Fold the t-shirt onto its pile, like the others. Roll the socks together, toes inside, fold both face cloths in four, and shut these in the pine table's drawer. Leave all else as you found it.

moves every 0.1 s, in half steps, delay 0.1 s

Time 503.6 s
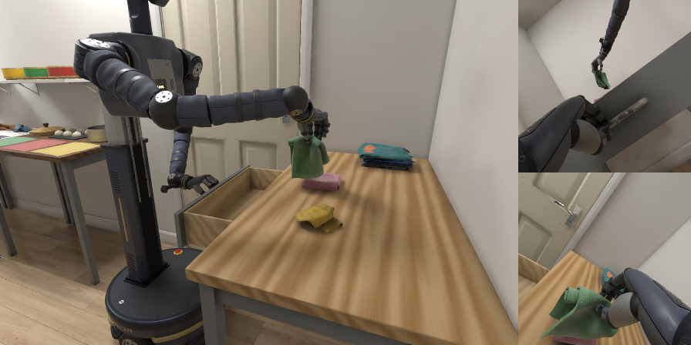C519 R537547470520591537545458579009t516536623i521560625m504561625r487555622l472557609e440517427 L448614517572558462449581528000t516458622i519443624m505445624r488445621l472442609e400560607

L469494509
L469494509
L469494509
L469494509
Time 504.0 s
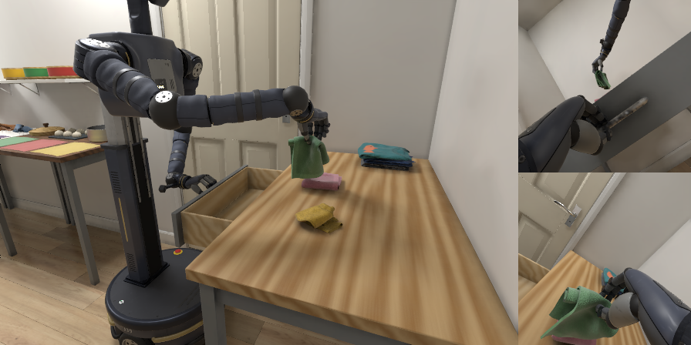C519 R537547470520591537545458579009t516536623i521560625m504561625r487555622l472557609e440517427 L446614518572558462449581528000t516458622i519443624m505445624r488445621l472442609e399559608

L469494509
L469494509
L469494509
L471494509
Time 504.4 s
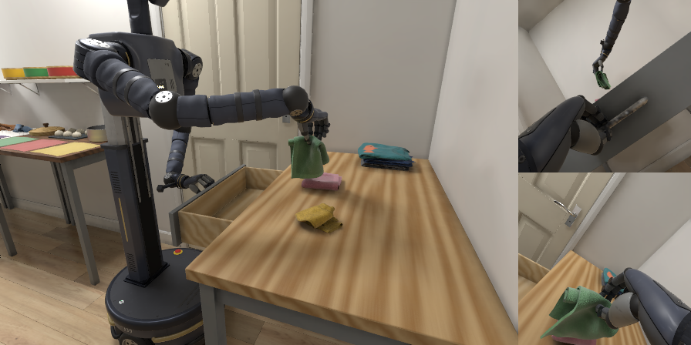C519 R537547470520591537545458579009t516536623i521560625m504561625r487555622l472557609e440517427 L444614519572558462449581528000t516458622i519443624m505445624r488445621l472442609e398559608

L471494509
L469494509
L469494509
L469494509
